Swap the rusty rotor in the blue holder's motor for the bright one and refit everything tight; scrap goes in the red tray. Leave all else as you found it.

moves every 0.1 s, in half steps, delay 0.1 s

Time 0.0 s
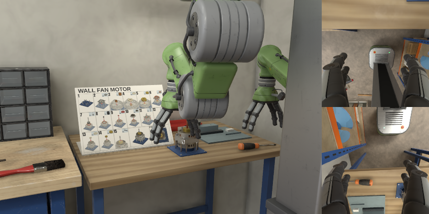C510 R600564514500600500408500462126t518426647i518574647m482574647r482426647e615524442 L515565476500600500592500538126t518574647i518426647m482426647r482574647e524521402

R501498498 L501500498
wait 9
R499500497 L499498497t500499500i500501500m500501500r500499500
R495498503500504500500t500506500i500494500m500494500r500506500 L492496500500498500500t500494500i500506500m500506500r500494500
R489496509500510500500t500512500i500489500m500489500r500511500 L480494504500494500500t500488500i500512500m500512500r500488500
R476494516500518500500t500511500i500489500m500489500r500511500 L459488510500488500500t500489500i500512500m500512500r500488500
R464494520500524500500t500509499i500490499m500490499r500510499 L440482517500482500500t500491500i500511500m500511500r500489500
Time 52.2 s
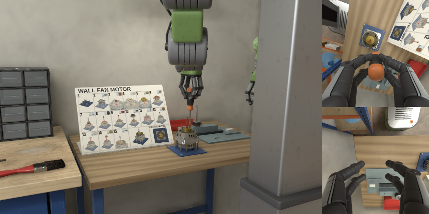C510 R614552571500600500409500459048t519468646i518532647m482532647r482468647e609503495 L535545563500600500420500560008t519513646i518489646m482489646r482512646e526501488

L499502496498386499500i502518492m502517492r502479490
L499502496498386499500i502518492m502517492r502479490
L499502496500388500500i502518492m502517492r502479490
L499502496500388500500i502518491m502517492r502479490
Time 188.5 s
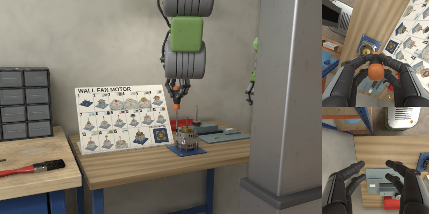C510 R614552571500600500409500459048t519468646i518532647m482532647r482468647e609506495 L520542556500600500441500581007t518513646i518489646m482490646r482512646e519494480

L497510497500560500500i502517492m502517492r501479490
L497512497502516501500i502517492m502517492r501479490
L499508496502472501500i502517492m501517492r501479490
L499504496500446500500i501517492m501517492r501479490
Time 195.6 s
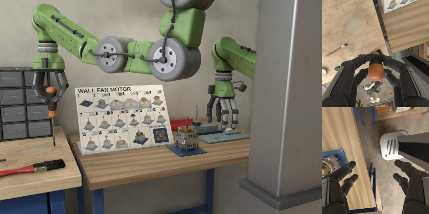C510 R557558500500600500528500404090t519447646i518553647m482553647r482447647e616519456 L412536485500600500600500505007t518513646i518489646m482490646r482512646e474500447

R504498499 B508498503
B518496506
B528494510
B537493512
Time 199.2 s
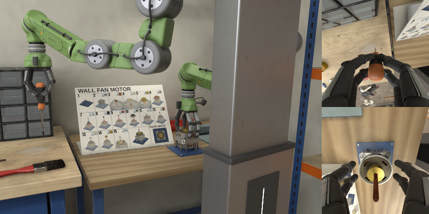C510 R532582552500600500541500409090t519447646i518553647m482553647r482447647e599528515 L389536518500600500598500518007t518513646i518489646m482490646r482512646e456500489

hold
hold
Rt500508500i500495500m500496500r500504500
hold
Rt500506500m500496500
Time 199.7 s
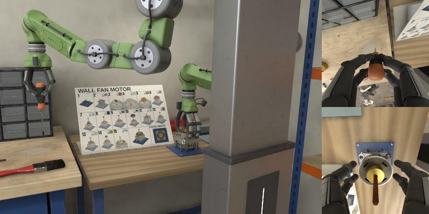C510 R532582552500600500541500409081t519453646i518549647m482550647r482450647e599528515 L389536518500600500598500518007t518513646i518489646m482490646r482512646e456500489

Rt500501500i500495500m500496500r500504500
Ri500495500m500496500r500504500
Ri500495500m500496500r500504500
Rt500502500i500495500m500495500r500504500
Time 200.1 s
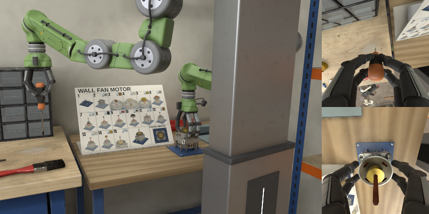C510 R532582552500600500540500409074t519454646i518544647m482546647r482454647e599528515 L389536518500600500598500518007t518513646i518489646m482490646r482512646e456500489

Rt500503500i500495500m500495500r500504500
Rt500504500i500495500m500495500r500504500
Rt500505500i500501500m500500499r500500499
Ri500493499m500493499r500507499
Rt500516498i500476495m500476496r500524496
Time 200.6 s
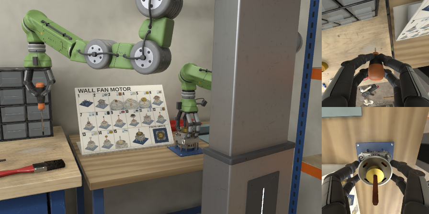C510 R532582552500600500540500409069t519457647i518543647m482543646r482456647e599528515 L389536518500600500598500518007t518513646i518489646m482490646r482512646e456500489

Rt500526495i500460489m500460490r500539491
Rt500530492i500457486m500456486r500544487
Rm500457487
Rt499529493
Rt499528493
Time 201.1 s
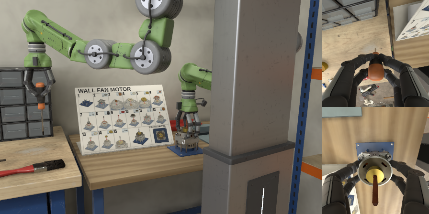C510 R532582552500600500540500409063t519460646i518539646m482541646r482458646e599528515 L389536518500600500598500518007t518513646i518489646m482490646r482512646e456500489

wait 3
R503498499
R503496499
hold
R504498497499502502500
hold
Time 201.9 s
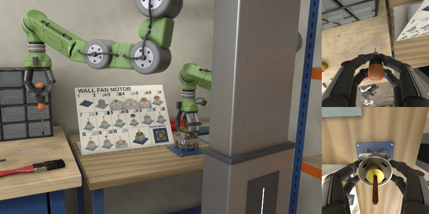C510 R532582552499600500540500408063t519460646i518539646m482541646r482458646e599528515 L389536518500600500598500518007t518513646i518489646m482490646r482512646e456500489

R503498499500500500500
hold
hold
R503496499
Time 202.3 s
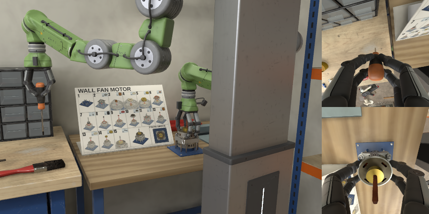C510 R532582552500600500540500408063t519460646i518539646m482541646r482458646e599528515 L389536518500600500598500518007t518513646i518489646m482490646r482512646e456500489

R503494499
R503490499
R503488499
R502484501
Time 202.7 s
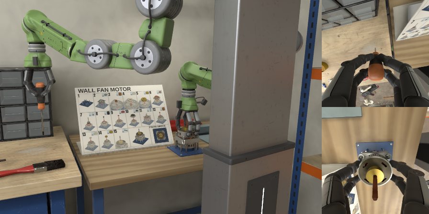C510 R532580552500600500540500408063t519460646i518539646m482541646r482458646e599527515 L389536518500600500598500518007t518513646i518489646m482490646r482512646e456500489

R502484501
R503490499
hold
hold
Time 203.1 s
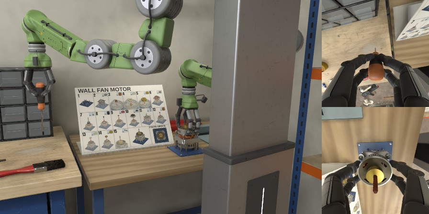C510 R532578552500600500540500408063t519460646i518539646m482541646r482458646e599527515 L389536518500600500598500518007t518513646i518489646m482490646r482512646e456500489

R503492499e500488500
R503484499
R503478499
R503472499
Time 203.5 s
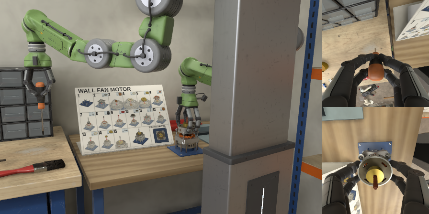C510 R532576552500600500540500408063t519460646i518539646m482541646r482458646e599524515 L389536518500600500598500518007t518513646i518489646m482490646r482512646e456499489

R503456499
R503446499
R503438499
R504434502
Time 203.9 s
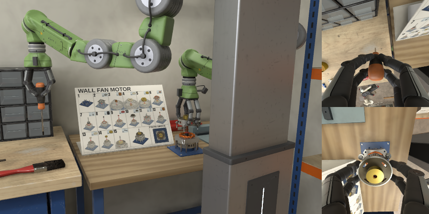C510 R532565552499600500540500408063t519460646i518539646m482541646r482458646e598520516 L389536518500600500598500518007t518513646i518489646m482490646r482512646e456499489

R507428508
R512428520
R527454552
R538484583
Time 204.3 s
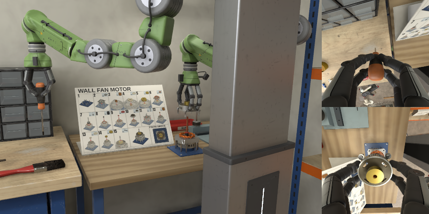C510 R534552558499600500540500408063t519460646i518539646m482541646r482458646e595513516 L389536518500600500598500518007t518513646i518489646m482490646r482512646e456499489

R529498601
R512500608i501458487m501457487r501543488
R501500611i501458487m501457487r501543488
R501498611503498499500i501458487m501457487r501543488
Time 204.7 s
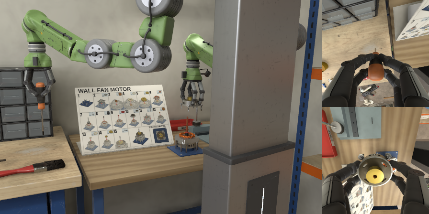C510 R538552580500600499540499408063t519460646i518539646m482541646r482458646e584514524 L389536518500600500598500518007t518513646i518489646m482490646r482512646e456499489

R510498607i501458487m501457487r501543488
R527498600i501458487m501457487r501543488e471496561
R558498580i501458487m501457487r501543488e491496540
R586498560i501458487m501457487r501543488e508498520
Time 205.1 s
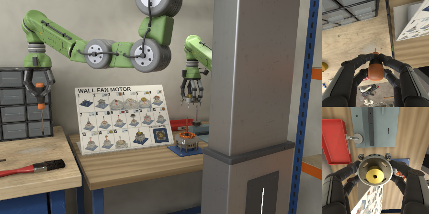C510 R543551601500600499541499409063t519460646i518539646m482541646r482458646e578513536 L389536518500600500598500518007t518513646i518489646m482490646r482512646e456499489

R597500552i501458487m501457487r501543488e512500520
R589498559i501458487m501457487r501543488e508498533
R571500575i501458487m501457487r501543488e501492555
R556504592i502458487m502457487r502543488e499486572
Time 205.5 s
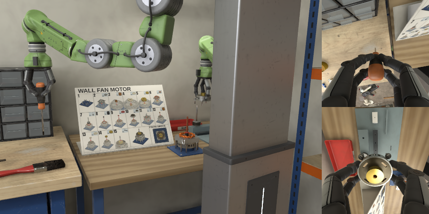C510 R562551614499600499541499409063t519460646i518539646m482541646r482458646e580512543 L389536518500600500598500518007t518513646i518489646m482490646r482512646e456499489

R544526590i502458487m502457487r502543488e500496570
R537552577i502458487m502457487r502543488
R524580546i502458487m502457487r502543488
R511594517i502458487m502457487r502543488
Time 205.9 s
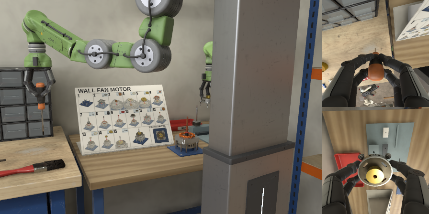C510 R569562630500600498541499409063t519460646i518539646m482541646r482458646e580514555 L389536518500600500598500518007t518513646i518489646m482490646r482512646e456499489

R504594500i502458487m502457487r502543488
R501580498i502458487m502457487r502543488
R499560497i502458487m502457487r502543488 L501498498
R498538499i502458487m502457487r502543488
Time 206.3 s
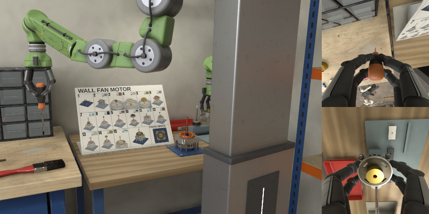C510 R570579630500600499541499409063t519460646i518539646m482541646r482458646e581521554 L389536518500600500598500518007t518513646i518489646m482490646r482512646e456499489

R500516500i502458487m502457487r502543488
Ri502458487m502457487r502543488
R501500498i502458487m502457487r502543488
R501498498i502458487m502457487r502543488
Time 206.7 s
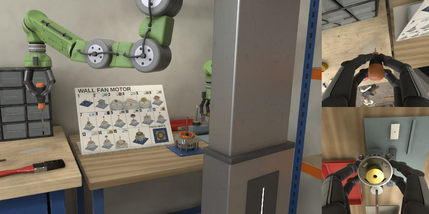C510 R569582630500600500541500409063t519460646i518539646m482541646r482458646e581522554 L389536518500600500598500518007t518513646i518489646m482490646r482512646e456499489

Ri502458487m502457487r502543488
Ri502458487m502457487r502543488
Ri502458487m502457487r502543488
R498498499i502458487m502457487r502543488
Ri502458487m502457487r502543488
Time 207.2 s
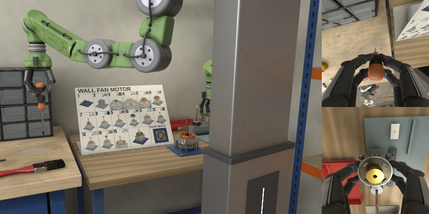C510 R569582630500600500541500409063t519460646i518539646m482541646r482458646e580522554 L389536518500600500598500518007t518513646i518489646m482490646r482512646e456499489

Ri502458487m502457487r502543488
Ri502458487m502457487r502543488
R504498497i502458487m502457487r502543488
R504504497i502458487m502457487r502543488
R504512497i502458487m502457487r502543488
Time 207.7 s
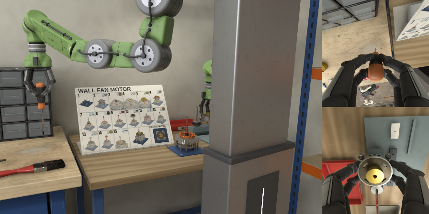C510 R569582630500600500541500409063t519460646i518539646m482541646r482458646e580523554 L389536518500600500598500518007t518513646i518489646m482490646r482512646e456499489

R504522497i502458487m502457487r502543488
R505530496i502458487m502457487r502543488
R505528496i502458487m502457487r502543488
R502518496i502458487m502457487r502543488
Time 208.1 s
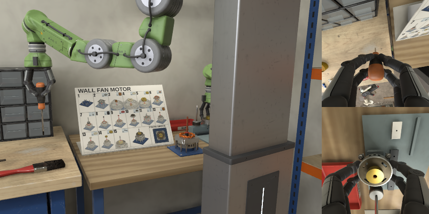C510 R570588630500600500541500409063t519460646i518539646m482541646r482458646e581524553 L389536518500600500598500518007t518513646i518489646m482490646r482512646e456499489

R501508498i502458487m502457487r502543488
Ri502458487m502457487r502543488
Ri502458487m502457487r502543488
Ri502458487m502457487r503543488
R503500499i503458487m503457487r503543488
Rt499515498i501478496m501477496r501523497
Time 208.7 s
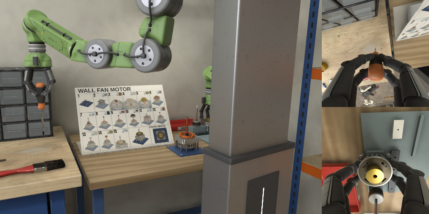C510 R570589630500600500541500409065t519459646i518540646m482542646r482457647e581525553 L389536518500600500598500518007t518513646i518489646m482490646r482512646e456499489

Rt500499500i500499500m500499500r500500501
Ri500501500m500501500r500499500
Rt500499500i500501500m500501500r500499500
Rt500499500i500501500m500501500r500499500
Rt500498500i500502500m500502500r500498500
Rt500492500i500510500m500508500r500492500
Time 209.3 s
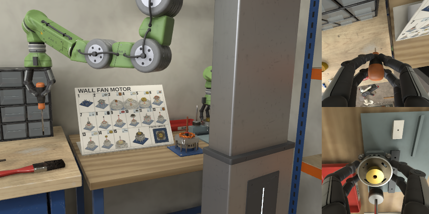C510 R570589630500600500541500409070t519456646i518542646m482544646r482454647e581525553 L389536518500600500598500518007t518513646i518489646m482490646r482512646e456499489

Rt499489500i500513500m500511500r500490500
Rt499492500i500509500m500508500r500494500
Rm500503500
hold
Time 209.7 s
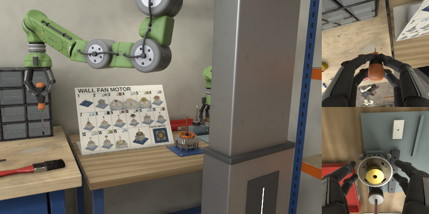C510 R570589630500600500541500409091t518447646i518553646m482553646r482446647e581525553 L389536518500600500598500518007t518513646i518489646m482490646r482512646e456499489

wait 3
R501488498t500508500i500494500m500494500r500505500e499504502
R501472498t500514500i500488500m500488500r500511500
R503450499i500487500m500488500r500511500
R501430498i500488500m500488500r500512500
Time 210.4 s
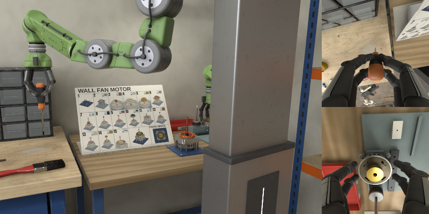C510 R569585630500600500541500409073t518457646i518545646m482545646r482453647e581524553 L389536518500600500598500518007t518513646i518489646m482490646r482512646e456499489

R502408496i500488500m500488500r500512500
R499396493t500502500i500488500m500488500r500512500
R490398477499500502500t500507500i500488500m500488500r500512500
R478412455496500503500t500512500i500488500m500488500r500512500
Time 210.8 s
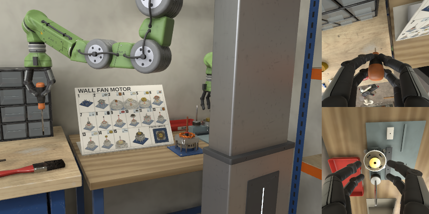C510 R569565629500600501541501409054t518461646i518531647m482532647r482467647e580517552 L389536518500600500598500518007t518513646i518489646m482490646r482512646e456499489

R465444428495500504500t500512500i500490500m500490500r500512500
R454476411495500506500t500512500i500495500m500495500r500506500
R441494409494500508500t500504500i500499500m500499500
R429498420494500511500t500507498i500488496m500488496r500512496
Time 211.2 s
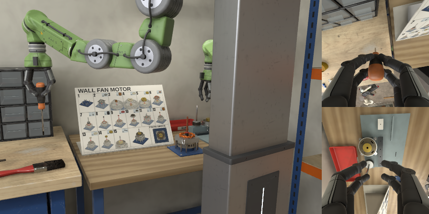C510 R561555613496600499541501409029t518476646i518521647m482521647r482479647e580513540 L389536518500600500598500518007t518513646i518489646m482490646r482512646e456499489

R413502437494500511500t500502500i500498500m500498500r500502500
R402502449493500510500t500505499i500494498m500494498r500507498
R400502453493500510500t500514495i500483493m500483493r500518492
R406502447495500509500t500500501i500501500m500500501r500499500
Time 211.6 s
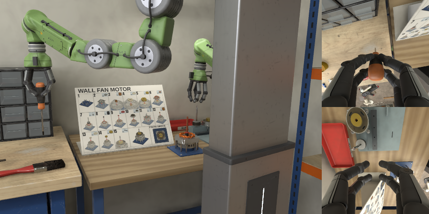C510 R541555600490599496541500409018t518481645i518515645m482515645r482485645e579511535 L389536518500600500598500518007t518513646i518489646m482490646r482512646e456499489

R432502422496500507500t500496502i500508503m500508503r500491503
R462500399496500507500t500493503
R485500386496500507500
R497500384496500507500
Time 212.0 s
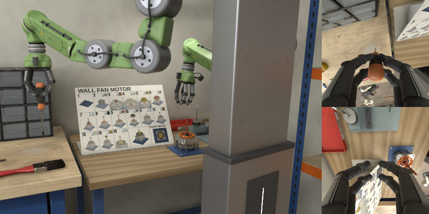C510 R528555583486599494541500409021t518481646i518518646m482518646r482482646e584511524 L389536518500600500598500518007t518513646i518489646m482490646r482512646e456499489

R508500385496500507500
R512502389
R508504403495500504500
R499508419495498504500
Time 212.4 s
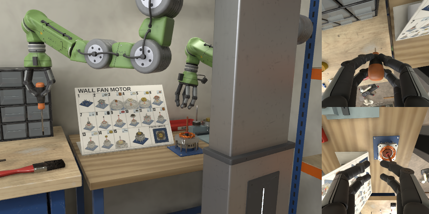C510 R529555559482598493540501408023t518481646i518519646m482519646r482480647e597512512 L389536518500600500598500518007t518513646i518489646m482490646r482512646e456499489

R495514448
R497520476496500503500
R500514491
Lt500489495
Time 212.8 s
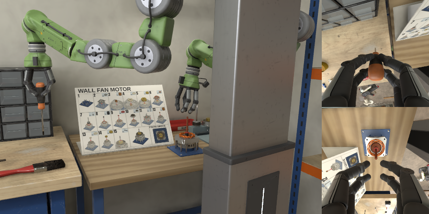C510 R528558550480598492541500409023t518481646i518519646m482519646r482480647e601514511 L389536518500600500598500518007t518513646i518489646m482490646r482512646e456499489

hold
hold
hold
hold
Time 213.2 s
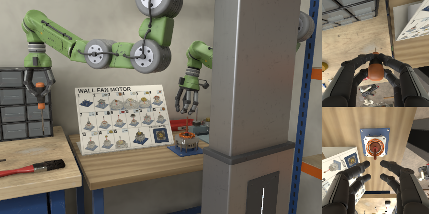C510 R528558550480598491541500409023t518481646i518519646m482519646r482480647e601514511 L389536518500600500598500518007t519512645i518489646m482490646r482512646e456499489

hold
R504502500
hold
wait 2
R503510499e499510502
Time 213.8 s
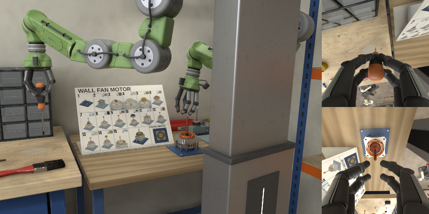C510 R528559550480598491541500409023t518481646i518519646m482519646r482480647e601514511 L389536518500600500598500518007t519512645i518489646m482490646r482512646e456499489

R503526499
R503552499
R503570499500500500500
R503574499
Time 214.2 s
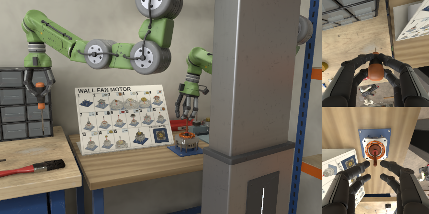C510 R528569550480598491541500409023t518481646i518519646m482519646r482480647e602519510 L389536518500600500598500518007t519512645i518489646m482490646r482512646e456500489

R504566500
R504548500
R503532499
R503522499
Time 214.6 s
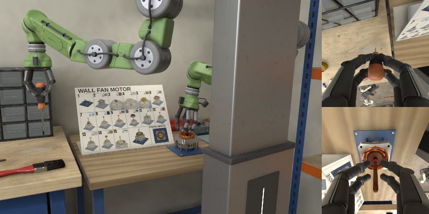C510 R528580550480598491541500409023t518481646i518519646m482519646r482480647e602523510 L389536518500600500598500518007t519512645i518489646m482490646r482512646e456500489

R503514499
R503508499
Rt500498501
Rt500497501i500502501
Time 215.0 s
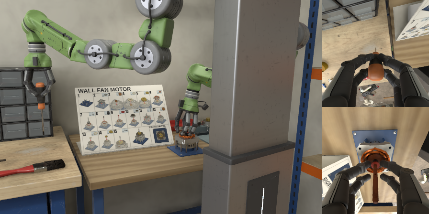C510 R528582550480598491541500409019t518483646i518518646m482519646r482480647e602523510 L389536518500600500598500518007t519512645i518489646m482490646r482512646e456500489

hold
Rt500500501i500499501m500498500r500503500
R503504499t500502501i500496501m500495500r500505500
R503508499t500503501
Rt500504500i500496500m500495500r500505500
Rt500505500i500495500m500495500r500505500
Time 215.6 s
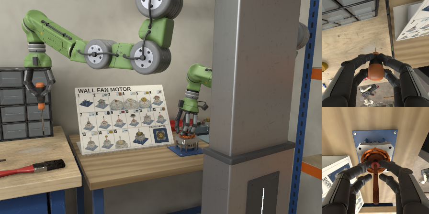C510 R528582550480598491541500409015t518485646i518516646m482515646r482485647e602523510 L389536518500600500598500518007t519512645i518489646m482490646r482512646e456500490

Rm500495500r500505500
Rt500499500i500501500m500495500r500505500 Lt499490496i501517492m501516493r501479490
Rm500495500r500505500
Rm500495500r500505500 Li501517492m501516493r501479490
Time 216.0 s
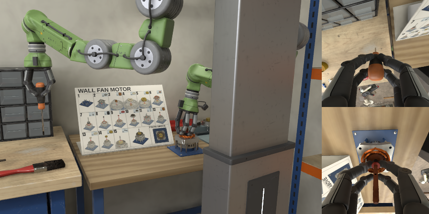C510 R528582550480598491541500409012t518487646i518515646m482510647r482490647e602523510 L389536518500600500598500518007t519512646i518489646m482490646r482512646e456500489

R505506498m500497500r500503500 Li501517492m501517492r501479490
Rt500503499i500496499m500497498r500504497
Rr500504497 Li501517492m501517492r501479490
Rm500497498 Li501517492m501517492r501479490
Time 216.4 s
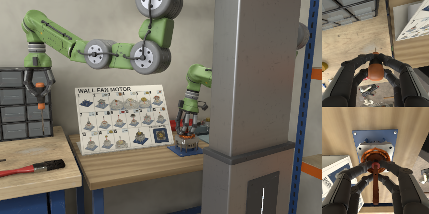C510 R528582550480598491541500409012t518487646i518515646m482507646r482493646e602523510 L389536518500600500598500518007t519512646i518489646m482490646r482512646e456500489

Li501517492m501517492r501479490
Li501517492m501517492r501479490
Re501490498 Li501517492m501517492r501479490
R505500498 Li501517492m501517492r501479490
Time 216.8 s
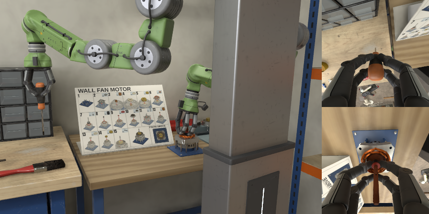C510 R528582551480598491541500409011t518488646i518515645m482507646r482493646e602523510 L389536518500600500598500518007t519512646i518489646m482490646r482512646e456499489

R504492497 Li501517492m501517492r501479490
R504480497 Li501517492m501517492r501479490
R503470499i500496499 Li501517492m501517492r501479490
R503460499 Li501517492m501517492r501479490
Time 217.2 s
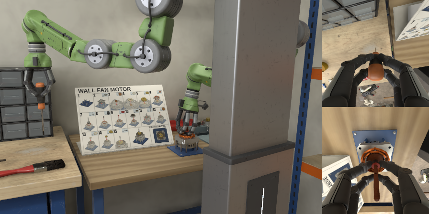C510 R528580550480598491541500409011t518488646i518515646m482507646r482493646e602521510 L389536518500600500598500518007t519512646i518489646m482490646r482512646e456499489

R503450499 Li501517492m501517492r501479490
R503444499 Li502517492m502517492r501479490
R503446499 Li502517492m502517492r501479490
R503446499 Li502517492m502517492r502479490
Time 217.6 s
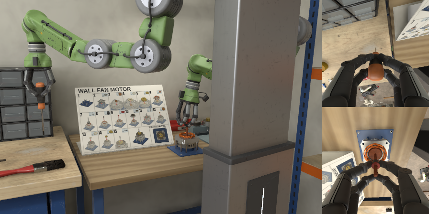C510 R528569550480598491541500409011t518488646i518515646m482507646r482493646e602517510 L389536518500600500598500518007t519512646i518489646m482490646r482512646e456499489

R502446501 Li502517492m502517492r502479490
R505448512500504500500 Lt499491496i502517492m502517492r502479490
R506452528500508500500 Li502517492m502517492r502479490
R498470560500514500500 Li502517492m502517492r502479490
